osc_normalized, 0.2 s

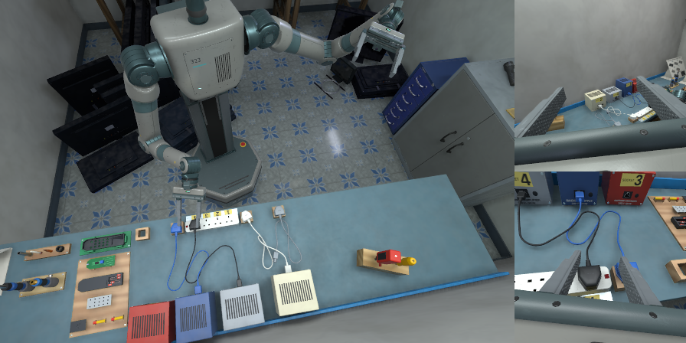R 529 -333 87, 69 -42 -59, -53 -85 0, 68. L 437 489 549, 63 -77 -7, -76 -64 11, 128. Base. Camera 860 -199 1150, -36 21 -91, 45 89 3

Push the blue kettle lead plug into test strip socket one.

[-0.048, -0.193, -0.001, 0.005, 0.018, 0.163, -0.07, 0.000, 0.000, 0.000, 0.000, 0.000, 0.000, -1.00, 0.000, 0.000, 0.000]
